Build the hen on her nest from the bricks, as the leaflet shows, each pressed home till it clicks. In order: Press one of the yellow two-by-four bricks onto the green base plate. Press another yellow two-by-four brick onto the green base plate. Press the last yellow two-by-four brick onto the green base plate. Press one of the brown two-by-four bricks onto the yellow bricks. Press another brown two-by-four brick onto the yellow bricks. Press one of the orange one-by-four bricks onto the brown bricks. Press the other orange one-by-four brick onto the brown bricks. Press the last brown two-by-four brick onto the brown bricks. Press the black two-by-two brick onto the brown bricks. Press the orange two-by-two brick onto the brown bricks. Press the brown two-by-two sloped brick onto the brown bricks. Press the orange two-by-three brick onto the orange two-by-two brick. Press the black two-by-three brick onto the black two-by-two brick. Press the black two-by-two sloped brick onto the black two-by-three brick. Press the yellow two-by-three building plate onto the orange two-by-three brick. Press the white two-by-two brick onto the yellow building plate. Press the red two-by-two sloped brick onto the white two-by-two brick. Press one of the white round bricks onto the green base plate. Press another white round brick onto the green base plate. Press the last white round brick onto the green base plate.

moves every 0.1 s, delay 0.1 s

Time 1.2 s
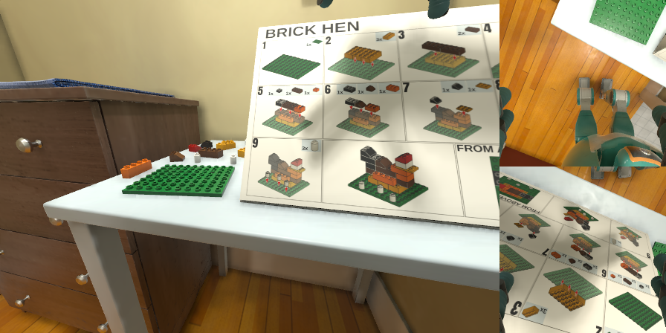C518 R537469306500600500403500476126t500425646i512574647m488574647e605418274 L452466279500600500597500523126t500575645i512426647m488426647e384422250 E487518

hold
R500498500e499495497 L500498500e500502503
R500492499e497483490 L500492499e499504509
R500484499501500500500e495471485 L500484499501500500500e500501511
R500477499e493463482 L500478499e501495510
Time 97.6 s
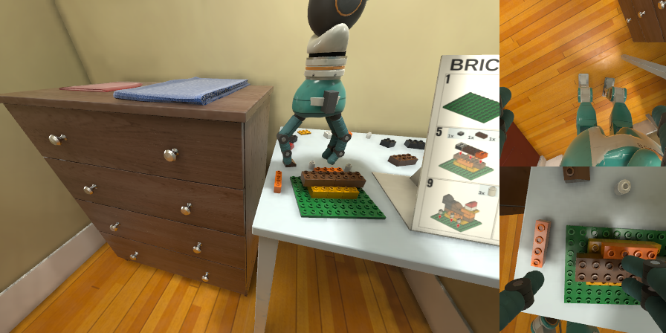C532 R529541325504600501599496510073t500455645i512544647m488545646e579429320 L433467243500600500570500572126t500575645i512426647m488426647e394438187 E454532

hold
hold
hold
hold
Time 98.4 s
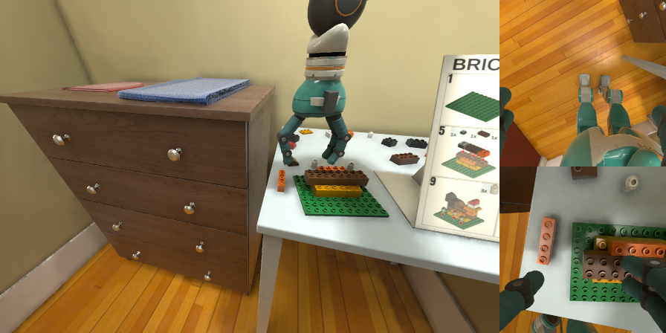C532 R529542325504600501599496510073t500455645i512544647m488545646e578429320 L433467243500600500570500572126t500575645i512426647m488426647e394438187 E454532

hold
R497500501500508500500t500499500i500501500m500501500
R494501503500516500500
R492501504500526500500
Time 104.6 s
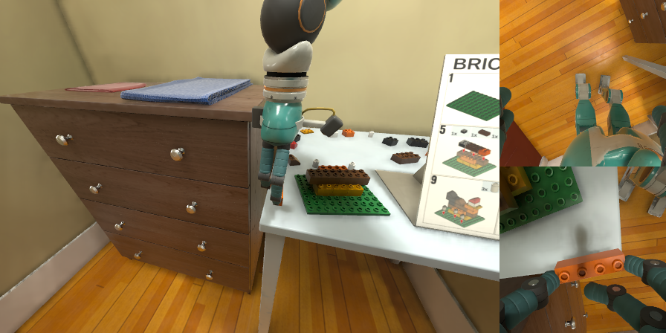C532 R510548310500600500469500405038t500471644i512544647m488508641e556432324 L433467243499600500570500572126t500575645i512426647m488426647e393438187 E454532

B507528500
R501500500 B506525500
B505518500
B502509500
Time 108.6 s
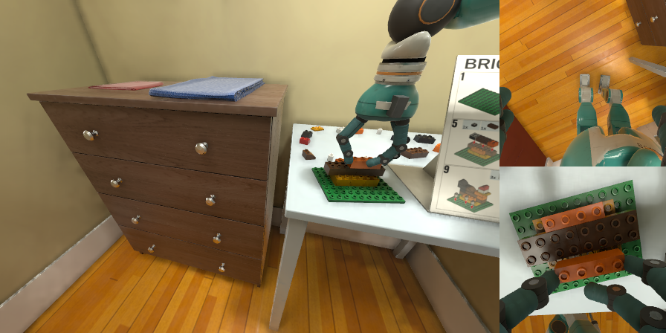C532 R559543325503600501598497479038t500471644i512544647m488508641e624462299 L433467243500600500570500572126t500575645i512426647m488426647e393438187 E454532

R497503498501499500500
R496506496502497500500
R497509498
R499511500
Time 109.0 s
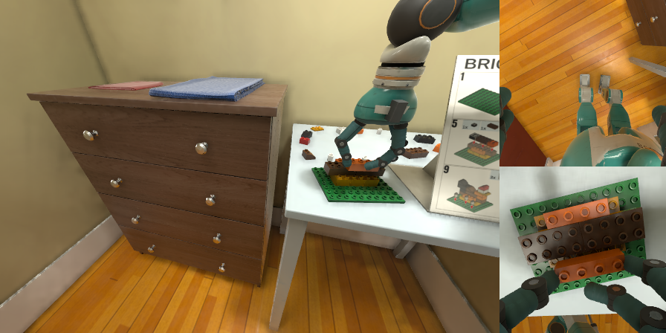C532 R558545324503600502598497481038t500471644i512544647m488508641e623462299 L433467243500600500570500572126t500575645i512426647m488426647e393438187 E454532

R500510502
R500508501
R500507501e497497504
R500506501e497496504
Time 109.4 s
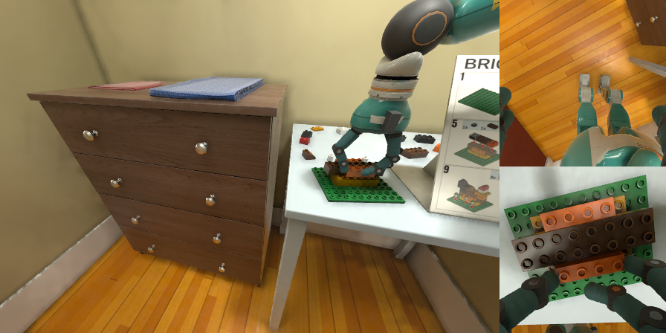C532 R558549325503600502598497481038t500471644i512544647m488508641e622462301 L433467243500600500570500572126t500575645i512426647m488426647e393438187 E454532

R500503500
hold
hold
hold
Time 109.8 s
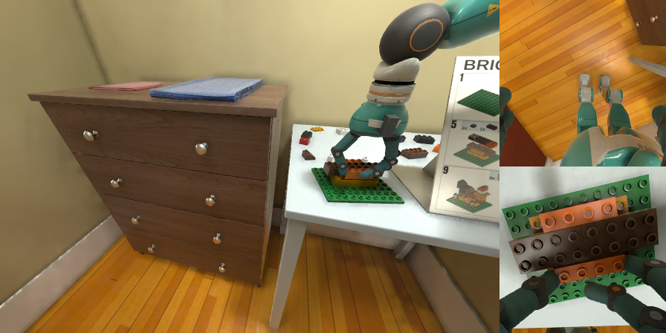C532 R558550325503600503598497481038t500471644i512544647m488508641e621461302 L433467243500600500570500572126t500575645i512426647m488426647e394438187 E454532

R500505499
R500508499499500501500
R500509500
R500510501
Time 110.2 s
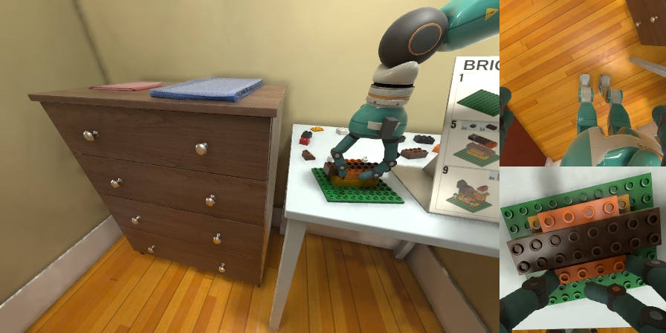C532 R558551325503600503598498482038t500472644i512544647m488508641e621461303 L433467243500600500570500572126t500575645i512426647m488426647e394438187 E454532

R501510500t500528489i500462492
R501510499
R502510499
hold
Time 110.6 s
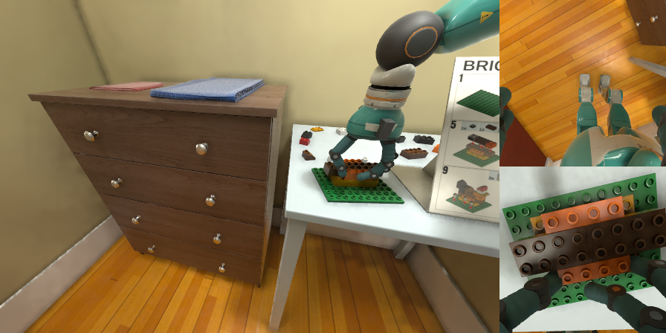C532 R557552325503600503598498482036t500475643i512548646m488508641e620461304 L433467243500600500570500572126t500575645i512426647m488426647e394438187 E454532

hold
R503504500
R503499501t500518494i500469497
R502499501t500507498i500489500
R499500500t500499500i500501500m500501500
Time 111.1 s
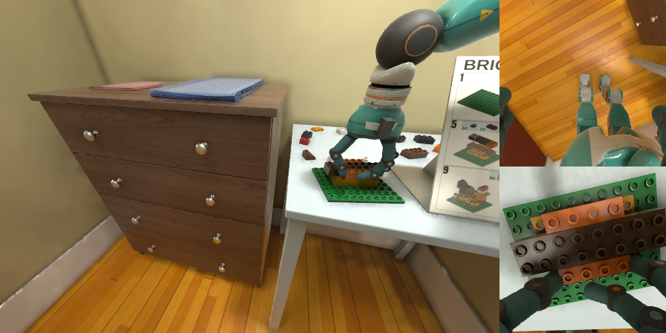C532 R557551325503600502598497481036t500475643i512548646m488508641e620461303 L433467243500600500570500572126t500575645i512426647m488426647e394438187 E454532

R498500499t500498500i500502500m500502500
R498500499t500497500i500502500m500504501
Rt500496500i500503500m500505501
Rt500485501i500510500m500524504
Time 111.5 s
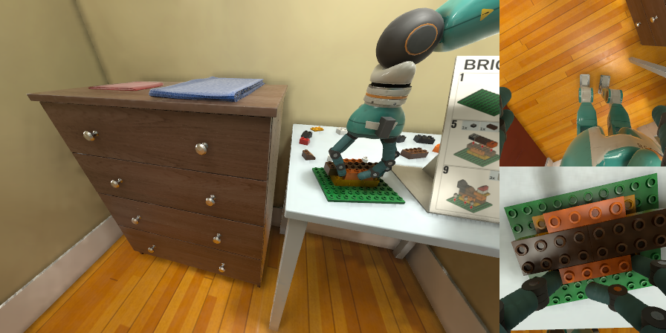C532 R557551325503600502598498481041t500472643i512551646m488510641e620461303 L433467243500600500570500572126t500575645i512426647m488426647e394438187 E454532

Rt500485502i500510500m500529505
Rt500488502i500504500m500526504
Rt500494501i500497500m500515502
Ri500494500m500507500
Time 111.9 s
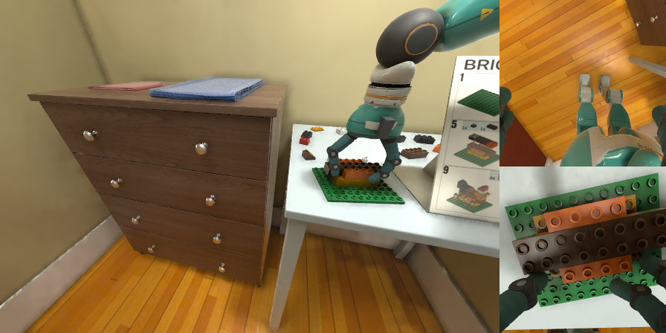C532 R557551325502600502598498481073t500458645i512560646m488536646e620461303 L433467243500600500570500572126t500575645i512426647m488426647e394438187 E454532

Ri500493500m500504500
Ri500493500
Rt500499500i500493500
Ri500493500
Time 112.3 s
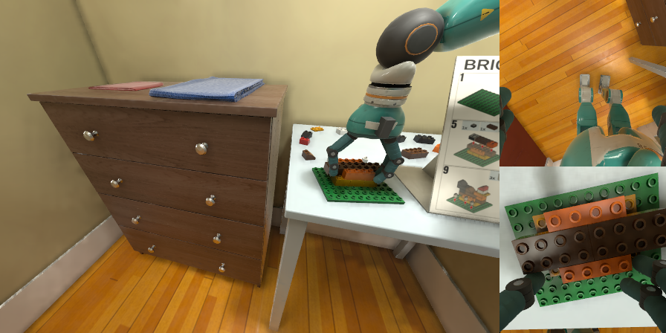C532 R557552325502600502598498481075t500456645i512552646m488544646e620461303 L433467243500600500570500572126t500575645i512426647m488426647e394438187 E454532

Ri500494500
Ri500494500
hold
Ri500497501
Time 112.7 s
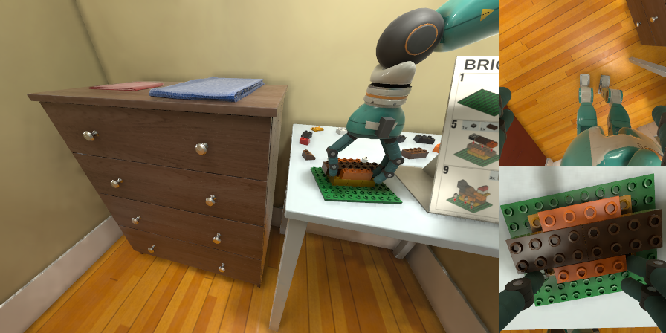C532 R557552325502600502598498481073t500455645i512546646m488544646e620461303 L433467243500600500570500572126t500575645i512426647m488426647e394438187 E454532

R500495500i500498501
R500485500
R500473500
R500459500i500500499
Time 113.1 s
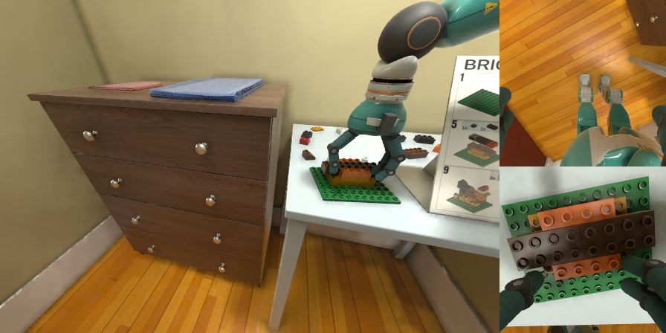C532 R557549325502600502598498481072t500455645i512544647m488544646e621462302 L433467243500600500570500572126t500575645i512426647m488426647e394438187 E454532

R500449500
R500443500i500501500
R500440500
R500440500e499496501
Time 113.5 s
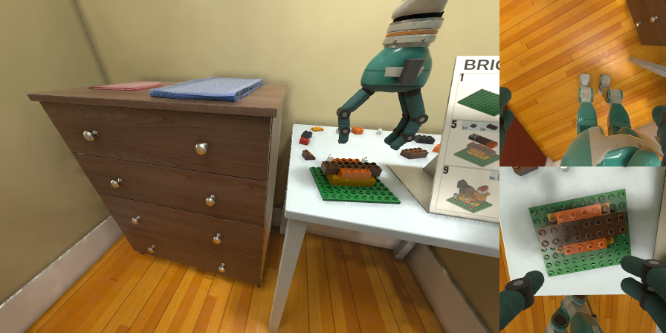C532 R557525325502600502598498481072t500455645i512544647m488544646e626463296 L433467243500600500570500572126t500575645i512426647m488426647e394438187 E454532

R499442501e497492505
R499446501
R499455500
R500469500
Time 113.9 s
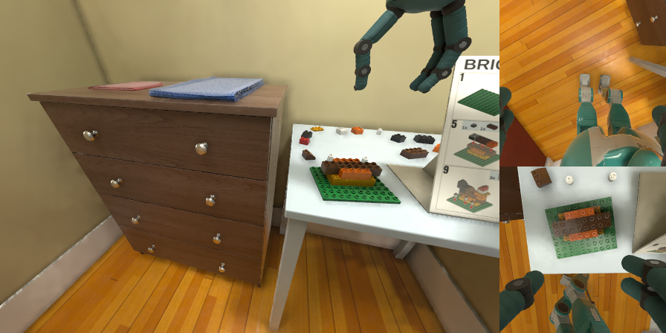C532 R557503325502600502598498482072t500455645i512544647m488544646e624461298 L433467243500600500570500572126t500575645i512426647m488426647e394438187 E454532

R500482500
R499492500
hold
R500500501
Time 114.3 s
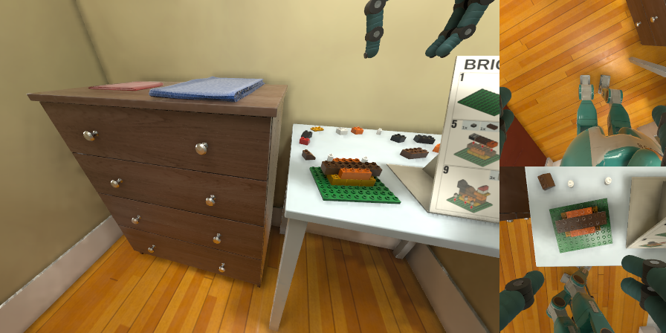C532 R557494325502600502598498482072t500455645i512544647m488544646e623460300 L433467243500600500570500572126t500575645i512426647m488426647e394438187 E454532

hold
B499498500
B495494500
B488487500
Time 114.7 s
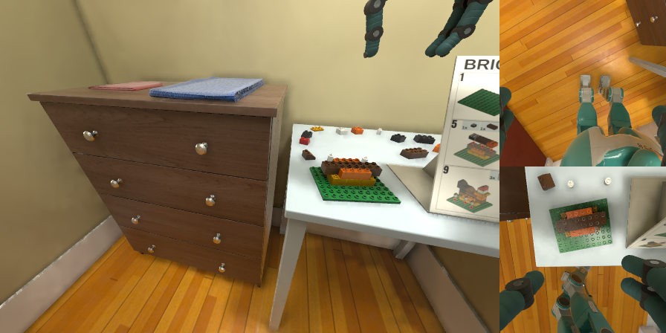C532 R557494325503600502598498482072t500455645i512544647m488544646e623460300 L433467243500600500570500572126t500575645i512426647m488426647e394438187 E454532

B482479500
B477473500
B473469499
B471467499
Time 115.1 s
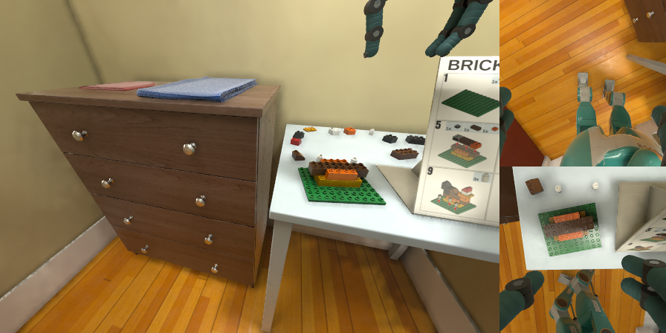C532 R557494325503600502598498482072t500455645i512544647m488544646e623460300 L433467243500600500570500572126t500575645i512426647m488426647e394438187 E454532

B471467500
B473469500
B477473500
B481478499
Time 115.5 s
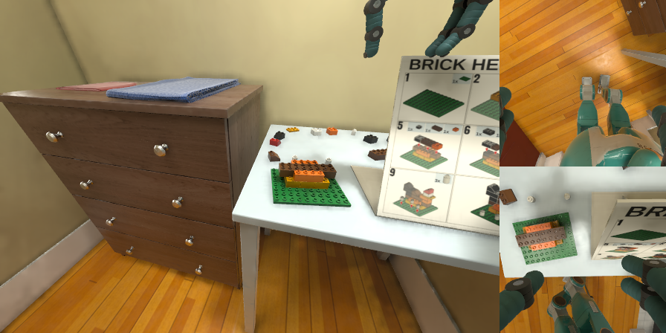C532 R557494325502600502598498482072t500455645i512544647m488544646e622460300 L433467243500600500570500572126t500575645i512426647m488426647e393438187 E454532

B487485500
B493493500
hold
hold
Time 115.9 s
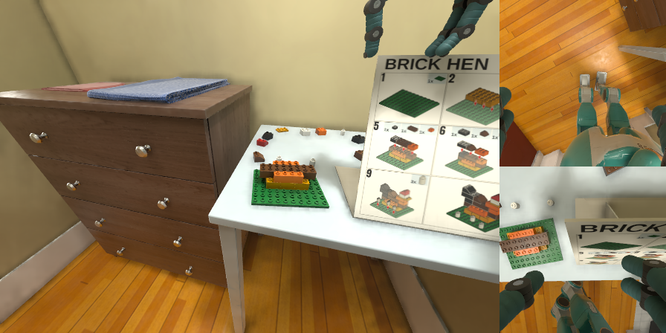C532 R557494325502600502598498482072t500455645i512544647m488544646e622460300 L433467243499600500570500572126t500575645i512426647m488426647e393438187 E454532

hold
hold
hold
hold
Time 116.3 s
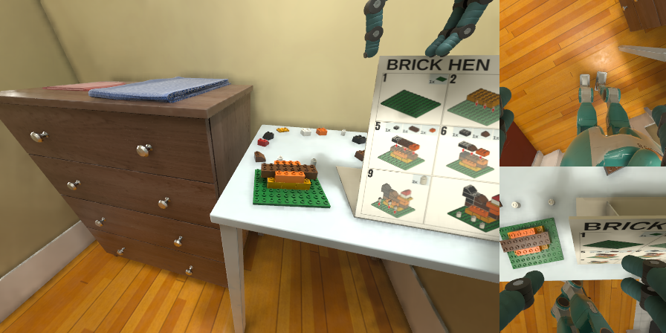C532 R557494325503600502598498482072t500455645i512544647m488544646e623460300 L433467243500600500570500572126t500575645i512426647m488426647e394438187 E454532

hold
R500498500t500501500m500499500
R500489500500497500500t500509500i500491500m500491500e499492500
R500476500500493500500t500512500i500488500m500488500e497487502
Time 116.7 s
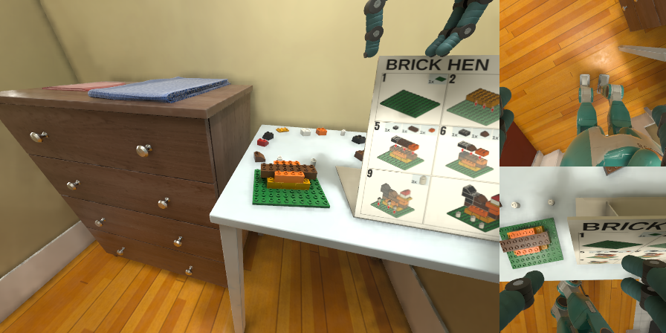C532 R557493325503600502598498482071t500455645i512544647m488544646e622458300 L433467243500600500570500572126t500575645i512426647m488426647e394438187 E454532

R500461500500488500500t500512500i500488500m500488500e493487507
R501453502500484500500t500504500i500497500m500497500e491482507
R506457507500482500500t500514497i500490498m500489498e495474499
R512470513499482500500t500503499i500497499m500497499e500475492
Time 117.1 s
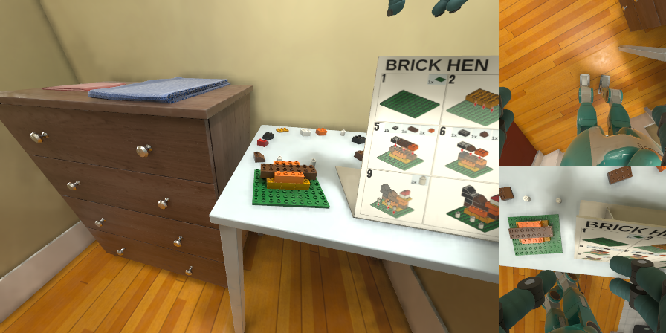C532 R557479325502600503600498498049t500467645i512533647m488533647e620453302 L433467243500600500570500572126t500575645i512426647m488426647e394438187 E454532

R519493521499480500500t500514497i500488498m500489498e506491490
R524516528500477500500t500496502i500501501m500502501e509506490
R527530532500473500500e511511488
R527536532500471500500t500493502e510511489
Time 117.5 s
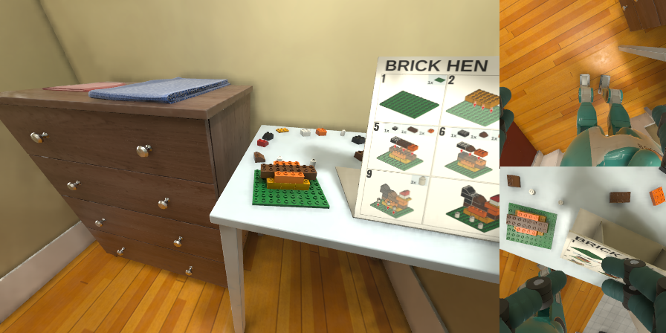C532 R564475334501600502596499528031t500477644i512525646m488525645e622449298 L433467243500600500570500572126t500575645i512426647m488426647e394438187 E454532

R527536531500470500500e508511492
R527535531500469500500e506512495
R527537531500468500500
R525537530500468500500
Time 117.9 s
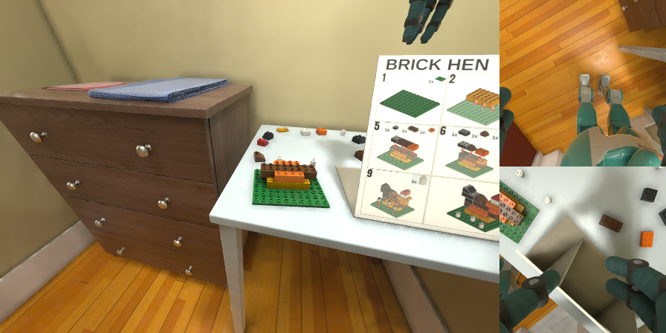C532 R577491349500600501571500570042t500470646i512529647m488529646e625454295 L433467243500600500570500572126t500575645i512426647m488426647e393438187 E454532

R523540527500469500500e501510501
R520543523501470500500e499515505
R515548517501470500500
R509553511500471500500
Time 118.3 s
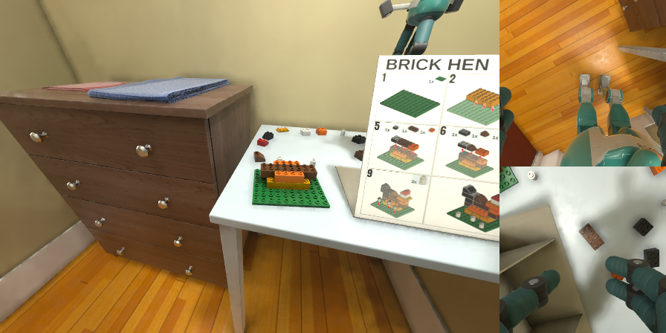C532 R585507360499600500538500592042t500470646i512529647m488529646e625458296 L433467243500600500570500572126t500575645i512426647m488426647e394438187 E454532

R504556505500473500500
R501557502501475500500
R500555500501478500500
R500551499500483500500
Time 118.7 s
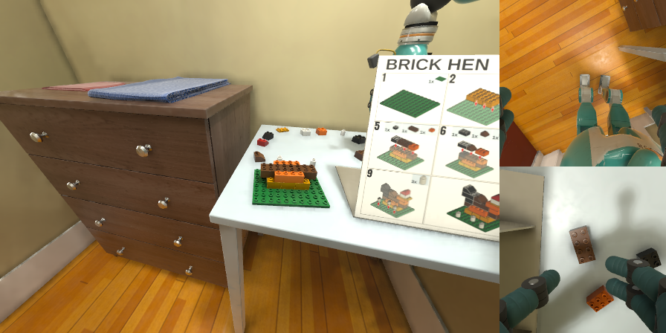C532 R588531363500600500499500600042t500470646i512529647m488529646e624463298 L433467243500600500570500572126t500575645i512426647m488426647e394438187 E454532

R500540499500489500500e495503507
R500527499500494500500e495502507
R500513500
hold
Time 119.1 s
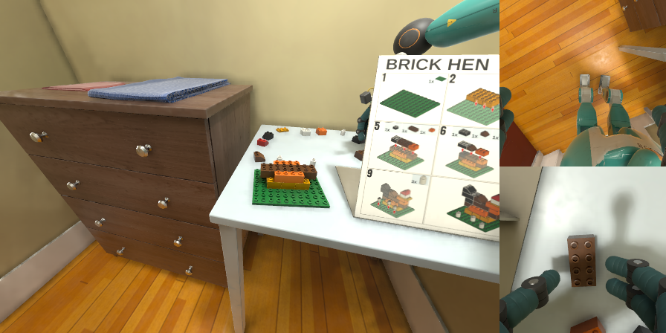C532 R588548363500600500480500598042t500470646i512529647m488529646e622465301 L433467243500600500570500572126t500575645i512426647m488426647e394438187 E454532

hold
hold
R501508499
R502516499
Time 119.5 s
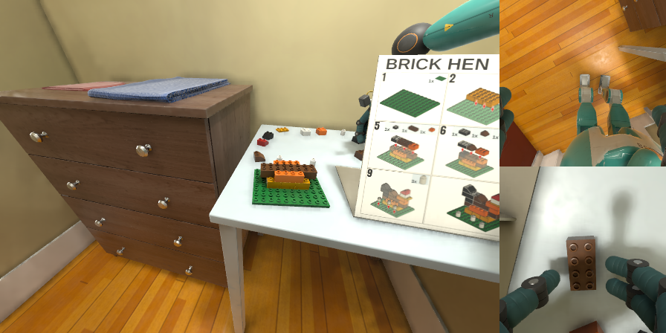C532 R588549363500600500480500598042t500470646i512529647m488529646e622465301 L433467243500600500570500572126t500575645i512426647m488426647e394438187 E454532

R501518500
R500515500
R500509500
hold
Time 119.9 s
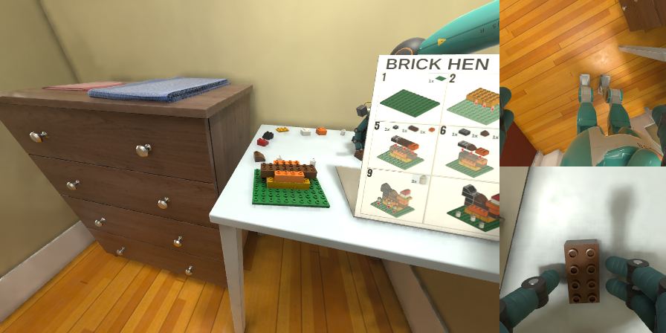C532 R588556363500600500480500598042t500470646i512529647m488529646e621467302 L433467243500600500570500572126t500575645i512426647m488426647e393438187 E454532

hold
Rt500505500i500495500m500496500
Rt500512500i500488500m500488500
hold
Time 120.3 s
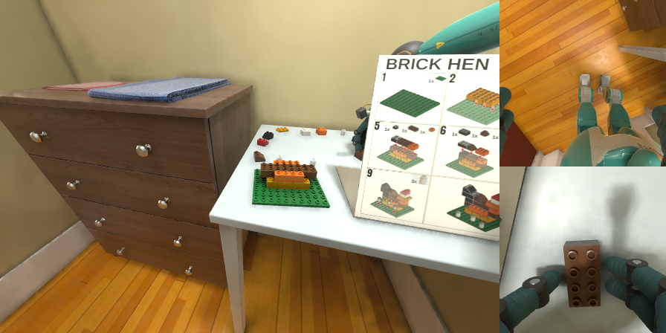C532 R589557363500600500480500598038t500472646i512527647m488528646e621468302 L433467243500600500570500572126t500575645i512426647m488426647e393438187 E454532

Rt500504499i500496499m500497500
Rt500515494i500489496m500490497
Rt500526488i500481492m500482493
Rt500530484i500477490m500477490
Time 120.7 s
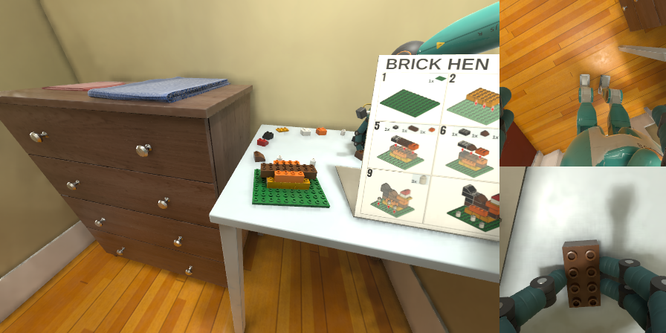C532 R589557363500600500480500598027t500478645i512522647m488522647e621468302 L433467243500600500570500572126t500575645i512426647m488426647e393438187 E454532

Rt500530485i500475490m500476490
hold
hold
R500489500
R499476500500501500500
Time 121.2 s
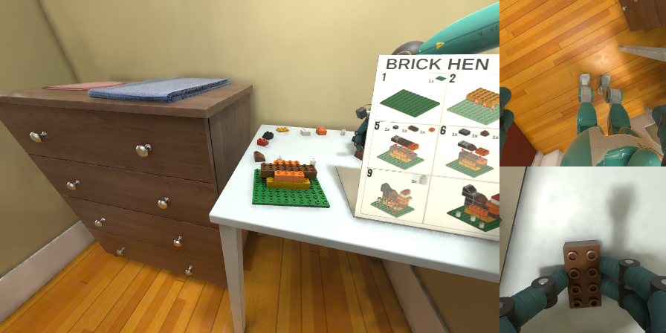C532 R589556363500600500480500598025t500479645i512521646m488522646e621467302 L433467243500600500570500572126t500575645i512426647m488426647e393438187 E454532

R494462500
R486455501500502500500
R468461501501503500500
R451475501501504500500
